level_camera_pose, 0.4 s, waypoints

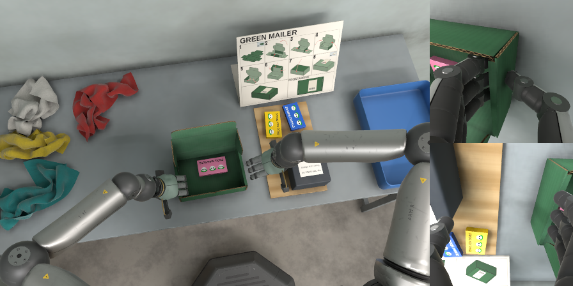R 185 1181 320, -5 99 13, -96 -1 -28, 117, tips 0 -68 145, 23 67 146, 0 66 147, -23 66 147. L -116 1246 259, 34 92 19, -92 37 -11, 4, tips 0 12 144, 23 -10 147, 0 -10 146, -23 -9 146. Base. Camera 1302, 0 95 32, 100 0 0
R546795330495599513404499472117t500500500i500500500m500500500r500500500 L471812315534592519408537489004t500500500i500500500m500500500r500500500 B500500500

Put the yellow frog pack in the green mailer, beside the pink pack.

R549795346490599511426500433118t500499500 L471812315535592519408537489000t500476488i500517492m500513493r500519490
